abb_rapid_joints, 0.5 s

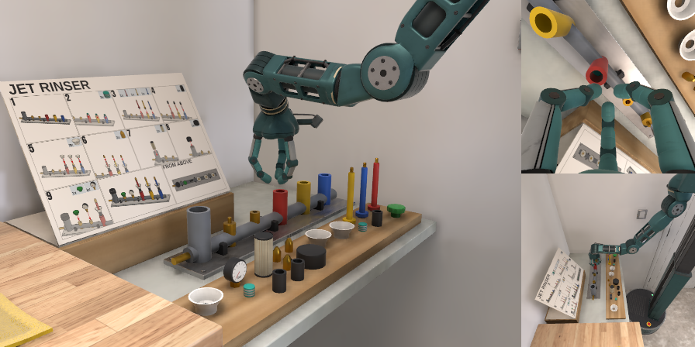R joints -23 29 66 -40 -83 -106, 556 120 105, 2 -3 -100, -64 77 -4, 19, tips 0 -18 151, 15 9 150, -16 9 150. Torso joints 811. Base. Camera -339 673 382, 84 -48 -25, -50 -87 0
MoveAbsJ [-23.1,29.4,66.2,-40.3,-83.0,-106.4], vmax, fine, tool0;
g_MoveTo 19.0;
Set_thumb [0.0,-18.4,150.9];
Set_index [14.9,8.6,150.2];
Set_middle [-15.5,9.0,150.4];
Set_torso [811.0];
Set_base [0.0,0.0,0.0];

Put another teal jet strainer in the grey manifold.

MoveAbsJ [-39.2,22.3,83.0,-43.0,-94.4,-107.6], vmax, fine, tool0;
g_MoveTo 24.5;
Set_thumb [0.0,-20.5,152.4];
Set_index [17.7,10.2,152.5];
Set_middle [-18.2,10.5,152.4];
Set_base [0.1,0.0,0.0];
